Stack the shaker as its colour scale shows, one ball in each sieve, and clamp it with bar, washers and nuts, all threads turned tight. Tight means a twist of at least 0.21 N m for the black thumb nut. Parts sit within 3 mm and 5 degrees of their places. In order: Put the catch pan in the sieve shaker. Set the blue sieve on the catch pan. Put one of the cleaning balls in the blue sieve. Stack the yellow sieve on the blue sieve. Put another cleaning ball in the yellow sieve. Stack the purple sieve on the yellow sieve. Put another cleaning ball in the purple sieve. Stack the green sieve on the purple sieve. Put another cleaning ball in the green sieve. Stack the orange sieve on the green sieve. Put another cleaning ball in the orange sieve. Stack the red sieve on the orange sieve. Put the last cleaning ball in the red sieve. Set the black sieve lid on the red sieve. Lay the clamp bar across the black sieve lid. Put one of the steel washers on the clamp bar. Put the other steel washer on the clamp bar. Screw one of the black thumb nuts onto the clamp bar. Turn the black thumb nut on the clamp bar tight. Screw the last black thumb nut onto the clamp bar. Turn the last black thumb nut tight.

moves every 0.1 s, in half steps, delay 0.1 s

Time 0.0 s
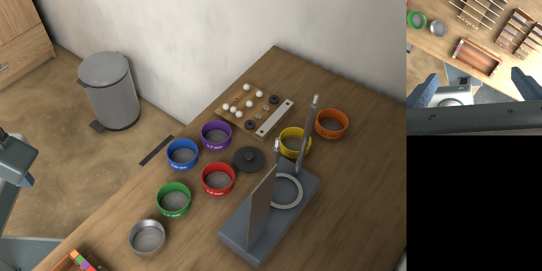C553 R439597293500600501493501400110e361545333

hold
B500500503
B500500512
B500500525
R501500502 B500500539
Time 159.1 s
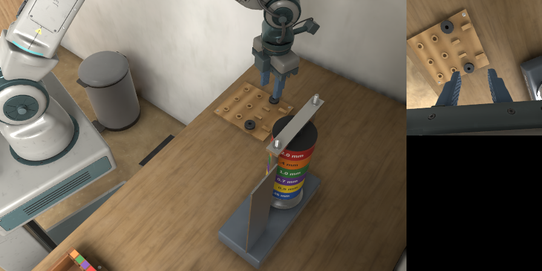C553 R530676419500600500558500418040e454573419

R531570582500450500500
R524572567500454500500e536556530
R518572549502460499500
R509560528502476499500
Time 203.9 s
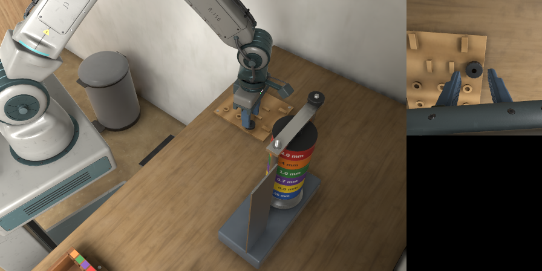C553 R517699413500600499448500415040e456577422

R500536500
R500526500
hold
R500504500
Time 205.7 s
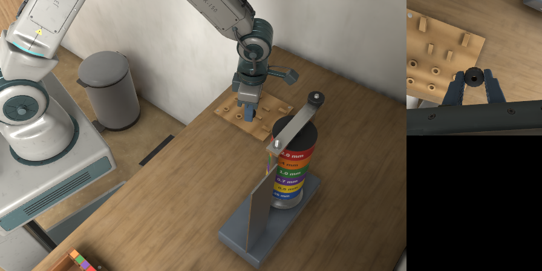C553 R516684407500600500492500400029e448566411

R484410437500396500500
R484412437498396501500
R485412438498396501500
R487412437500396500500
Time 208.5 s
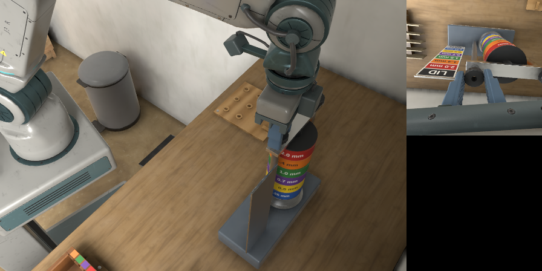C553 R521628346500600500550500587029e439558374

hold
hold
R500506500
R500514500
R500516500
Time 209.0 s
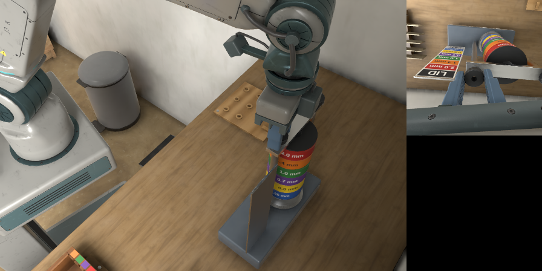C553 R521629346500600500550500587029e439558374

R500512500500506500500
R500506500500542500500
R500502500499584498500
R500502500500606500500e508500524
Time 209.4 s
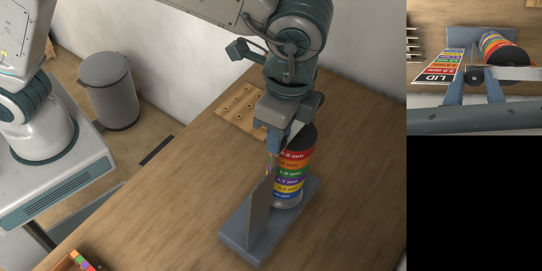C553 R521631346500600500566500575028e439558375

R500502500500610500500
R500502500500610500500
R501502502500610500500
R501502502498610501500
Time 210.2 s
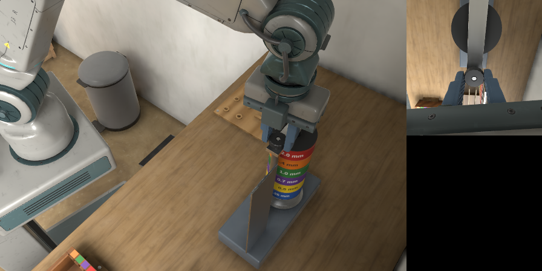C553 R521631346500600500573500432028e443559383

R503502500499610498500
R503502500500610500500
R503502500498610501500
R503502500498610501500
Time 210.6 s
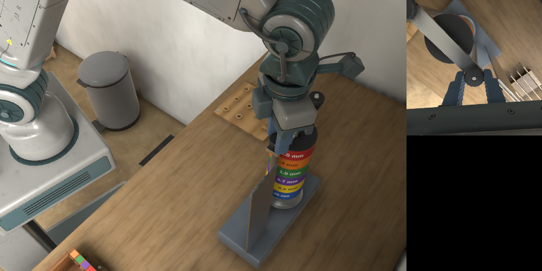C553 R521631346500600501502501400028e445560387

R503502500499610498500e514510527
R503502500497610500500
R502502499498610501500
R502502499500610500500
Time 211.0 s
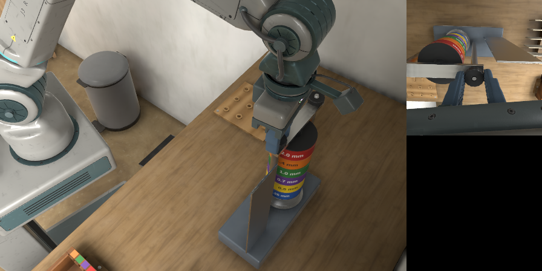C553 R521631346500600500430500429028e447562392

R502502499497612500500
R502502499498612501500
R502502499500610500500
R502502499500610500500
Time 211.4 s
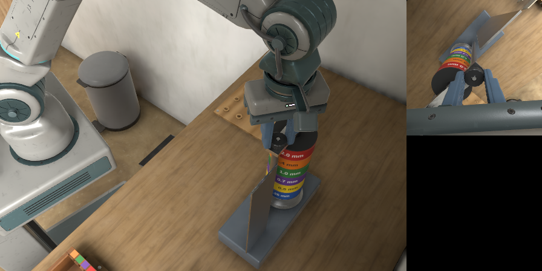C553 R521631346500600500400500501028e450564396

R502504499498610501500
R500504500498610501500e523522530
R500504500498610501500
R500504500498610501500
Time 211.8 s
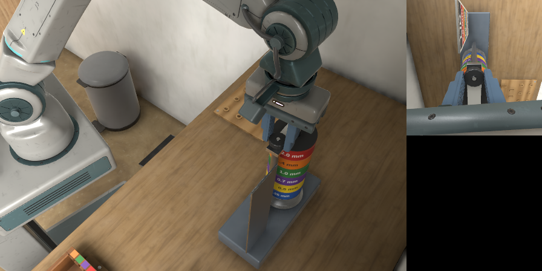C553 R521631346500600500431500573028e454568402

R500504500500610500500
R500504500500610500500
R500504500498610501500
R500504500498610501500e525532526
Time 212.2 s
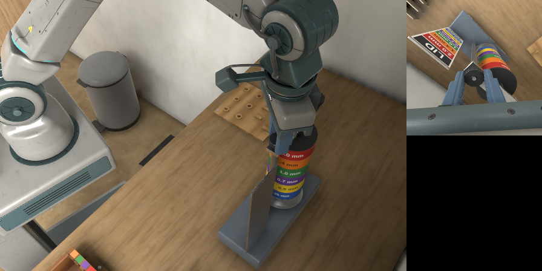C553 R521631346500600500504500600028e458573406

R498504501498604501500
R498504501498566501500
hold
R498504501498504501500
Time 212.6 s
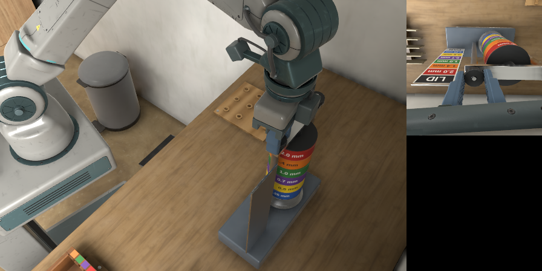C553 R521631345501600500559499581028e461576409

hold
hold
R498504501501498502518
hold
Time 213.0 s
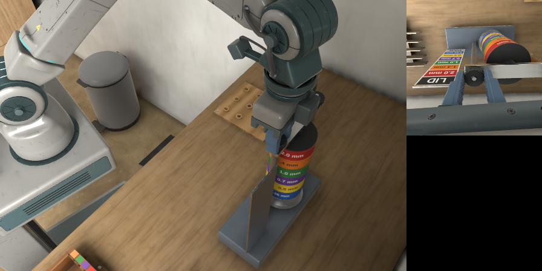C553 R521631345501600500560500580028e461576409

hold
R500500500498500501500
R500500500498492501500
R500500500500454500500
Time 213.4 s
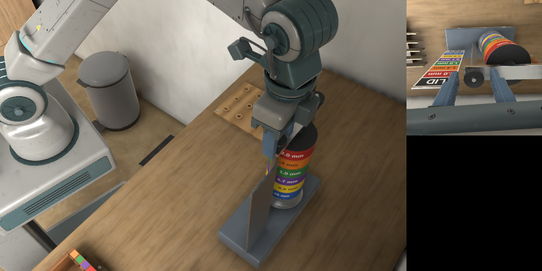C553 R521632346500600500559500581046e461577409

R500500500500412500500
R499498498502390499500
R500498500502384499500e481476479
R500500500500384500500
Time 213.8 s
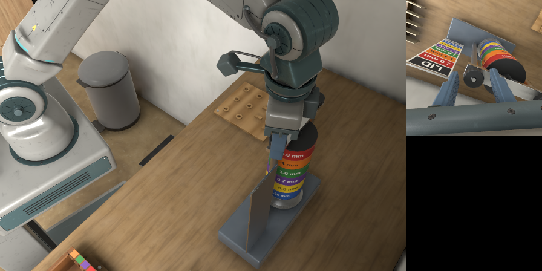C553 R521632346500600500500500600046e457571405

R501500502500384500500
R500498500500386500500
R499498498500386500500
R500500500500384500500
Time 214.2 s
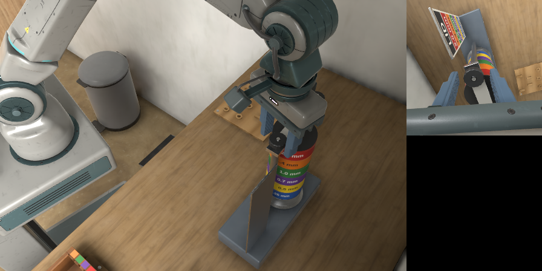C553 R521632346500600500426500567046e453566400

R500500500501384502500
R500500500501386502500
R500500500500386500500
R500498500502386499500
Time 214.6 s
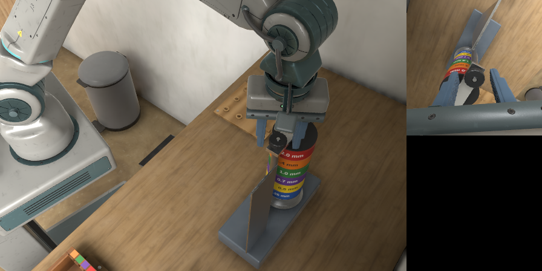C553 R521632346500600500400500490046e449563394

R499498498501384502500
R502500499501384502500e491494482
R501500502500386500500
R500500503500386500500
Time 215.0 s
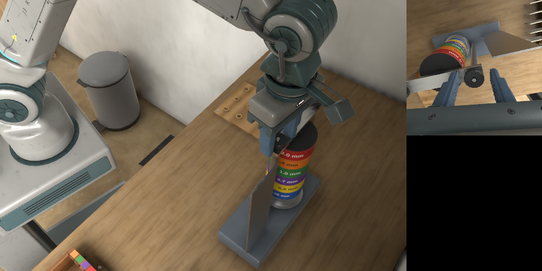C553 R521632346500600500441500419046e446561390

R499498498500386500500
R500500497500384500500
R500500500500384500500
R498500501501386502500
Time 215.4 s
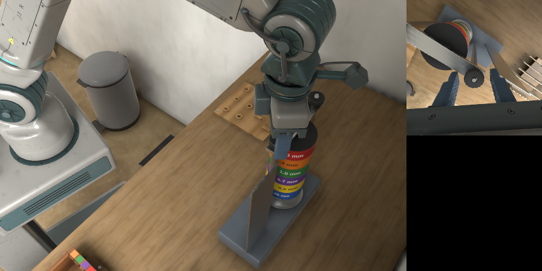C553 R521632346500600500520500402046e444559385

R500500500501386502500
R502500499500384500500
R500500500500392500500
R498498501500432500500
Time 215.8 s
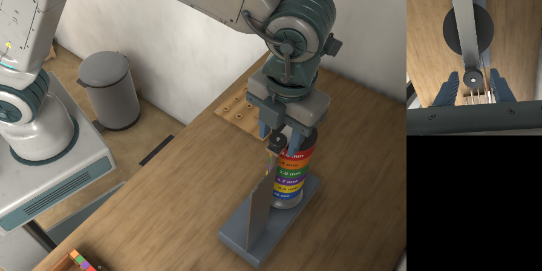C553 R521632346500600500586500449046e442558381

R500500500500474500500
R500500500
R500500500500500500472
hold
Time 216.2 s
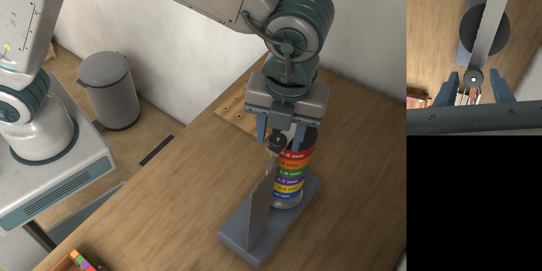C553 R521632346500600500595500468046e442558380

hold
hold
R502500499500508500500
R502500499500548500500
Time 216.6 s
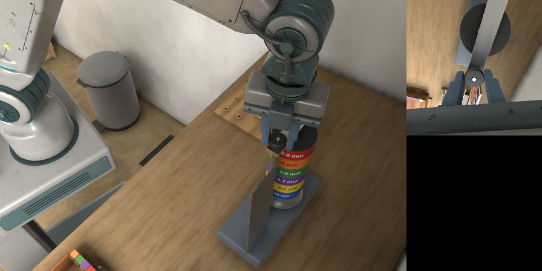C553 R521632346500600500595500468029e442558380

R502500499499590498500
R502500499499612498500
R502500499499616498500e512506526
R503500500499616498500
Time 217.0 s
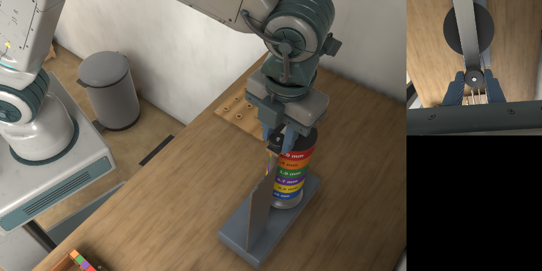C553 R521632346500600500557500418029e443559384

R503500500499616498500
R502500499499616498500
R502500499497616500500
R502500499497616500500
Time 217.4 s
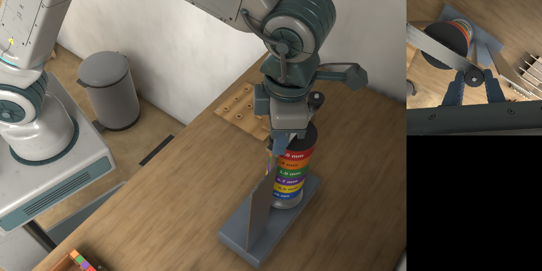C553 R521632346500600501478501403029e446560388

R502502499497616500500
R502502499497616500500
R502502499498616501500
R502502499498616501500e519516531
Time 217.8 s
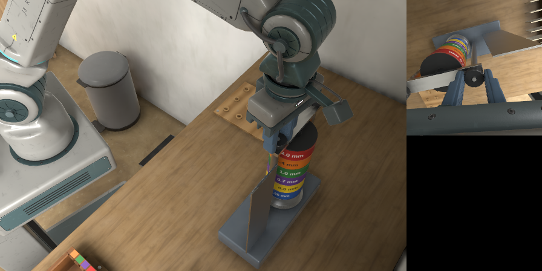C553 R521632346500600500413500451029e448562393

R502502499498616501500
R500502500498616501500
R500502500498616501500
R500502500498614501500
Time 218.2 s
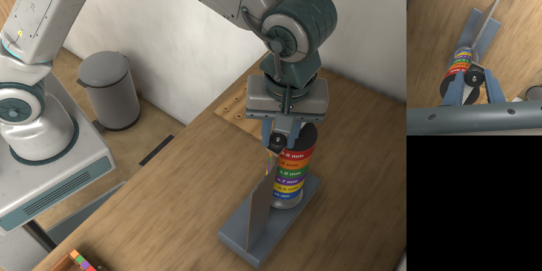C553 R521632346500600501405500533029e452565398

R500502500498614501500
R500502500498616501500
R500502500498616501500e526528530
R500502500498614501500
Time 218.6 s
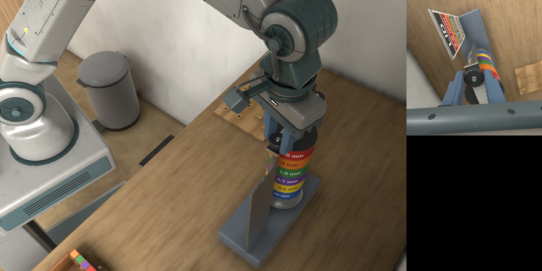C553 R521632346500600500461500592029e456570404

R500502500498614501500
R500502500498616501500
R500502500498608501500
R500502500498568501500
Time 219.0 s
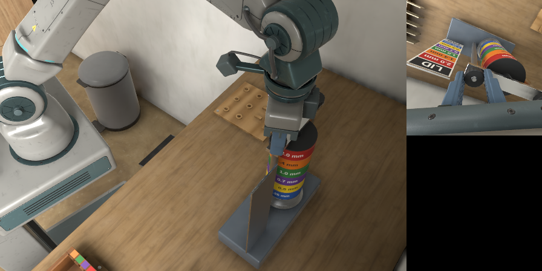C553 R521632345500600500542500591029e460575408

R500502500498526501500
hold
hold
R500502500498500501517
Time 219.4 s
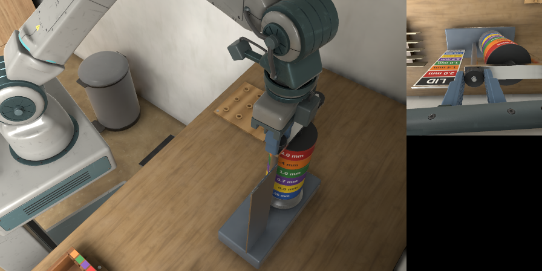C553 R521632345500600500559500581029e461576409

hold
hold
R500500500500500500500
R500500500500492500500
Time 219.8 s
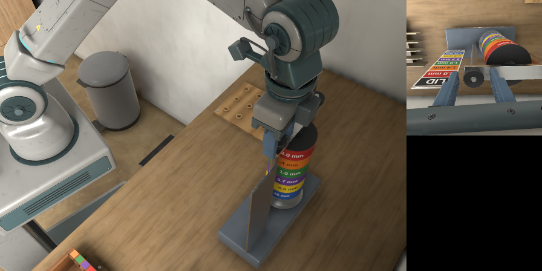C553 R521632346500600500559500581046e461576409

R500500500500454500500e494492495
R500500500500412500500
R500498500502390499500
R499498498502386499500
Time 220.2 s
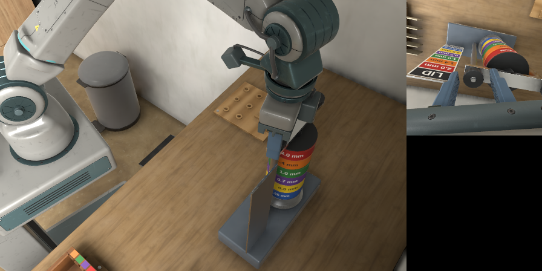C553 R521632346500600500521500598046e458573406

R500498500500384500500
R500500500500384500500e481480479
R500500500500384500500
R500500500500386500500
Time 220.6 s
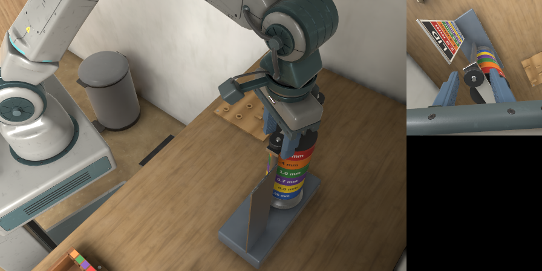C553 R521632346500600500441500581046e454568401

R500498500500386500500
R500498500501386502500
R500500500501384502500
R500500500502384499500
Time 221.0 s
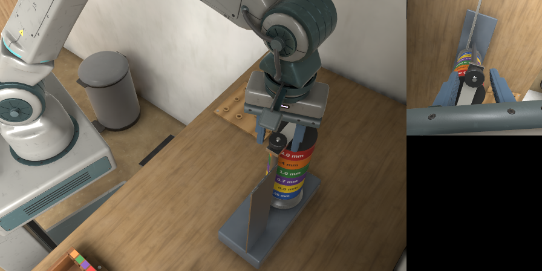C553 R521632346500600500401500511046e450564396

R500498500502386499500
R499498498500386500500
R500500500500386500500
R500500500501386502500e492494483
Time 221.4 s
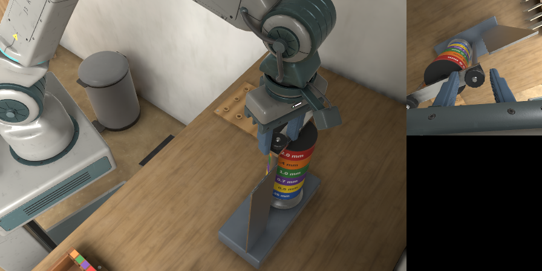C553 R521632346500600500425500434046e446561390

R500500500500384500500
R500500500500384500500
R500500500500386500500
R500498500500386500500
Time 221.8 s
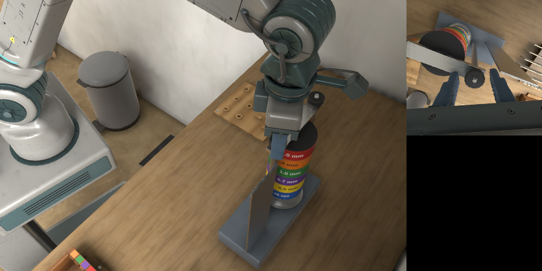C553 R521632346500600500499500400046e444560386

R500500500500384500500
R499500498500384500500
R500500500500386500500
R501500502500394500500
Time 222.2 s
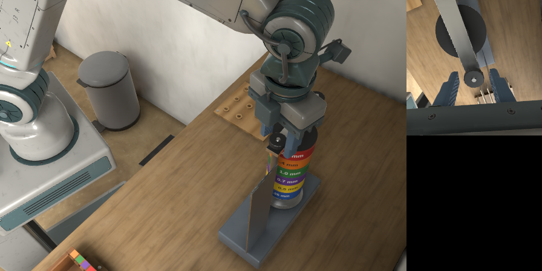C553 R521632345500600500574500433046e442559381

R500498500500432500500
R500498500500472500500
R500500500
R500500500500500500472
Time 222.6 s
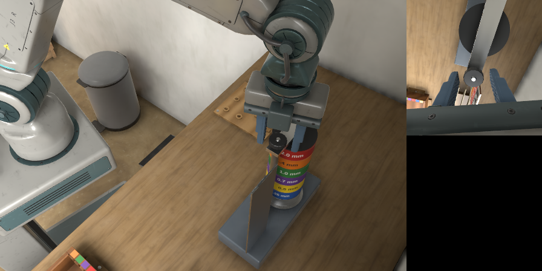C553 R521632346500600500595500468046e442558380

hold
R500500500
hold
R502500499500508500500
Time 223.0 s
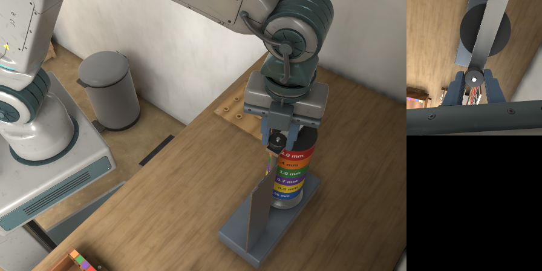C553 R521632346500600500595500468028e442558380

R502500499500548500500
R502500499499590498500
R502500499499612498500
R502502499500616500500
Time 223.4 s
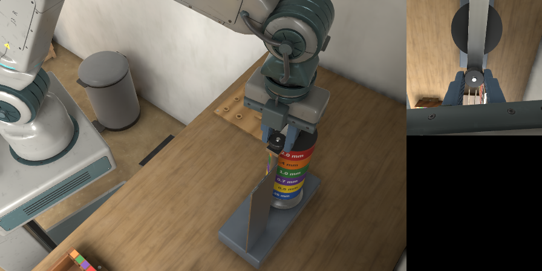C553 R521632346500600500573500432028e443559382

R502502499500616500500e512508526
R502502499497616500500
R502502499497616500500
R502502499499616498500
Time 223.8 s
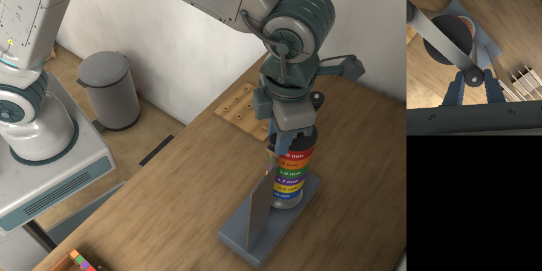C553 R521632346500600500498500400028e445560387

R502502499499616498500
R502502499498616501500
R502502499498616501500
R502502499497616500500
